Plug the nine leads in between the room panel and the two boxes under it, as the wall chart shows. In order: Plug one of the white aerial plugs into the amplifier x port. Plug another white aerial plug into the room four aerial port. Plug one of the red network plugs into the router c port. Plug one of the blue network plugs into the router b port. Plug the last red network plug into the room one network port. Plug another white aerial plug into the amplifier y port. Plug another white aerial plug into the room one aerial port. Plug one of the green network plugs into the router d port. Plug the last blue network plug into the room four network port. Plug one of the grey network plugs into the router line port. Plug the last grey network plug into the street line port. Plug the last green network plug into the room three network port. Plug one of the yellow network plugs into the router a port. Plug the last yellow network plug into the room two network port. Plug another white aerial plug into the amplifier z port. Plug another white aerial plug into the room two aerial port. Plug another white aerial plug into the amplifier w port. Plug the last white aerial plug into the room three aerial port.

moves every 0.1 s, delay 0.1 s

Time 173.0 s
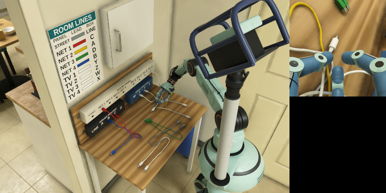C541 R521791574445561443417465543022t500480647i516509646m484509646e573699544

R487507486500487500500
R487507487500489500500
R490510490500493500500m499500500
R495513494
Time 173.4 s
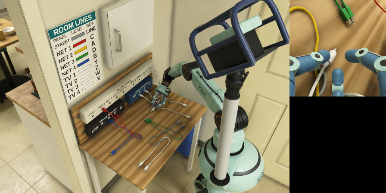C541 R516794568455561434411465528026t500479647i518510646m482510646e567705543

R498512497
R499510498
R499507499
R500506500
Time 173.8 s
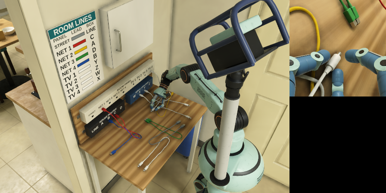C541 R515798567456561434410465527026t500479647i518510646m482510646e567708543

Rm499500501
R500504500
Rm497499501
Rm497499501
Rt500508501i491496501m507493501
Rt500519496i491495501m514490494
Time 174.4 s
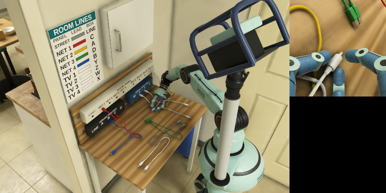C541 R515799567456560434411465527024t500480646i518510646m484511646e567709543

Rt500517496i491495500
Rt500510497m508491494
Rm506487494
Ri496498498
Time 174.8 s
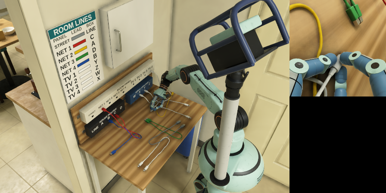C541 R515800567456561434410465527010t500490646i510506647m490512646e567709543

Rt499506498i495498498m507487494
Ri494497497
Ri494497497
Rt499506497m509489493
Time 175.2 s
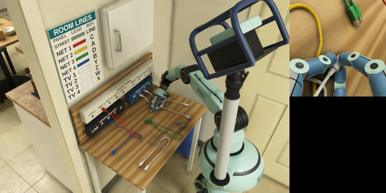C541 R515800567456561434411465527008t500489647i509505647m489511646e567709543

hold
hold
R500502500
R500504500i500501500
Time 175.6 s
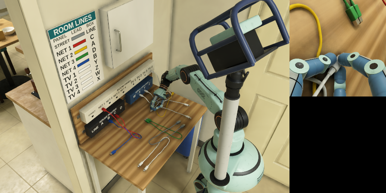C541 R515799567456561434411465527008t500489647i508505646m489511646e567709543

Ri501501500
R500502500
R500499500
R500496500i499500500
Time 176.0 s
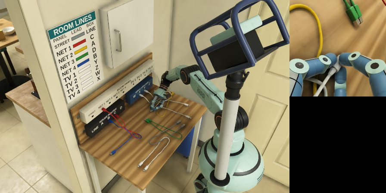C541 R515800567456560434411465527009t500490646i509505647m489512646e567709543

R500493500i498499500
R500490500
R500488500
R500489500
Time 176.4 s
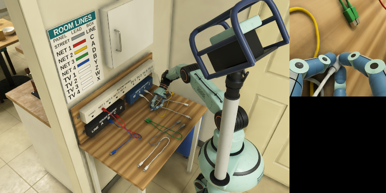C541 R515796567456561434411465527009t500489647i509505647m489511646e567705543

R500493500
hold
hold
hold
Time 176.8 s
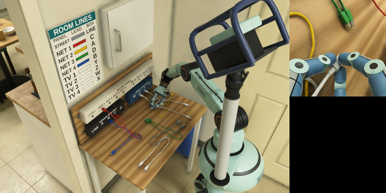C541 R515794567456561434411465527009t500489647i509505647m489511646e567704542

R503493505
R507485510500501500500
R510476515500503501500
R512470517500507501500
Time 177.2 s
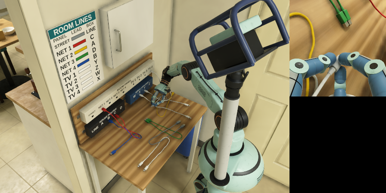C541 R517788570454560435411464529009t500489647i509505647m489511646e569701543

R512460518500511500500
R510454516500514500500
R507451513500516501500
R505451509500518501500
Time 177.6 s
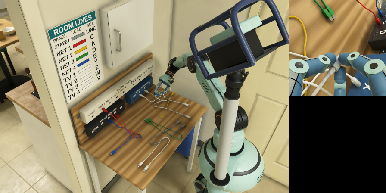C541 R521771577443560444418464544009t500489647i509505647m489511646e574689542

R501455503500518500500
R499455500500518500500
R496458497500518501500
R495460496500518501500
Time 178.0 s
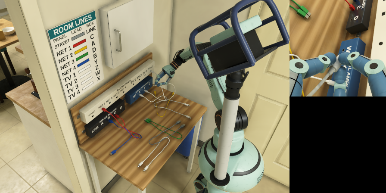C541 R521751579430560462433463564009t500489647i509505647m489511646e580668534

R494461494500518500500
R492462492500518500500
R491462491500519501500
R490464490501518501500
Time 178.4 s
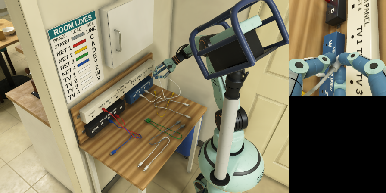C541 R517732577421560486457462582009t500488647i509505647m489511646e582645515

R488464489501518500500
R485467487500518500500
R479475483500518500500
R474488479501518500500
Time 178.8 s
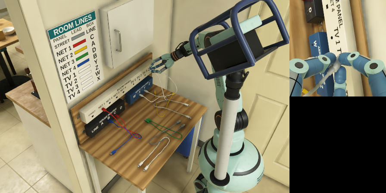C541 R510719571420559509481461590009t500488647i509505647m489511646e583633497

R472508481501518500500
R475526487501518500500
R478534495501516500500
R481537499500515500500
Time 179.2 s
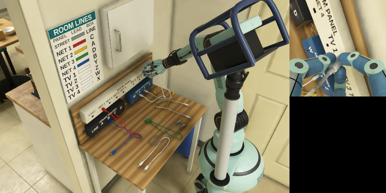C541 R499727566425559530505460592009t500488647i509505647m489511646e578632491

R483537502500513500500
R484537504501511500500
R486533506501509500500
R489528506501507500500
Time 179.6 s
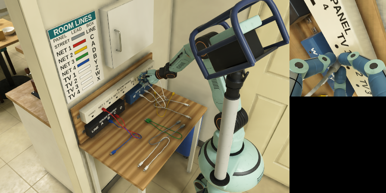C541 R493741567431559541519460590009t500488647i509505647m489511646e571636495

R491523506501505500500
R493518505
R495512503
R497507502
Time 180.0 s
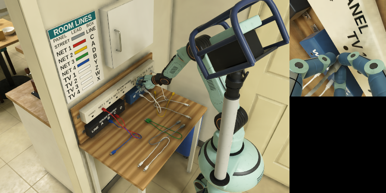C541 R489750570434559546524460588009t500488647i509505647m489511646e564642500

R499503501
hold
R500500500500501500500
hold
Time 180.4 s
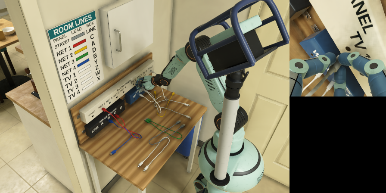C541 R489751570433559546524459588009t500488647i509505647m489511646e563644501

hold
hold
R497499502501497502500
R494498504502495503500
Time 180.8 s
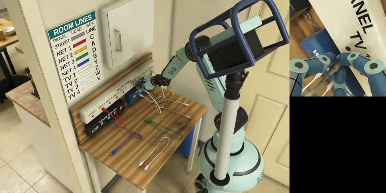C541 R488751570432558545524459588009t500488647i509505647m489511646e563644502

R495499504502496502500
R496500503
R498501502
R498501502
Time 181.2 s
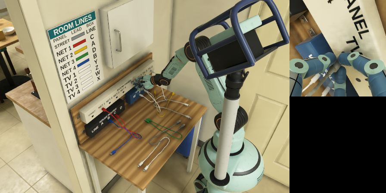C541 R486751572430556544522458588009t500488647i509505647m489511646e562645503

R499501502
R499501501
R499501501
hold
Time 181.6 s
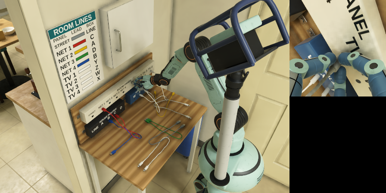C541 R486751572430556544522458588009t500488647i509504647m489511645e562646504

R499500502
R498500502i499501499
R498500502
R497500502i498502499
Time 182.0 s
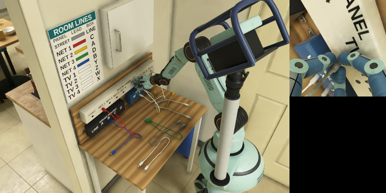C541 R486751572430556544522458588009t500488647i509504647m489510645e562646504

Ri497503499
hold
Ri497502500
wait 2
R498500502
R497500503
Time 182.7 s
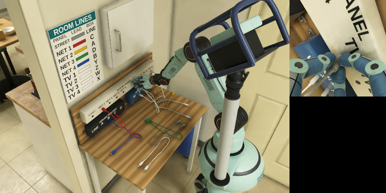C541 R485751573430556544522458588009t500488647i508506647m489510645e562646504

hold
R496500503
hold
hold
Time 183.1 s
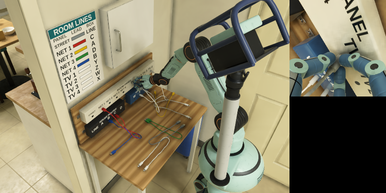C541 R485751573430556544522458588009t500488647i508506647m489510645e561647504

R498500502500500501500
Rt500506497i501499500m507493496
R499500501500500500500t500502499i500499500m502498499
R500500500t500499500i501501500m499501500
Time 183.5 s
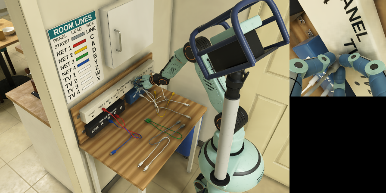C541 R485751573430556544522458588009t500487648i508506647m489510645e562646504

R501502499501501501500t500497500i502502500m497502500
R504503498501503502500t500495500i504503500m496502500
R506504497501504503500t500493499i508504500m492502500
R507503497502505503500t500495499m494500501
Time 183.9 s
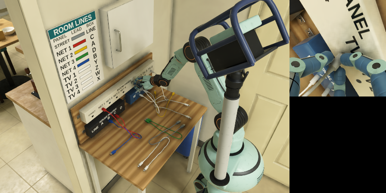C541 R486752573430554546525458587016t500483648i510508647m486512645e561647504

R505503498502504503500t500498499i505502500m498498501
R504502498501502502500m501498501
R502501499501501501500t500501500
hold
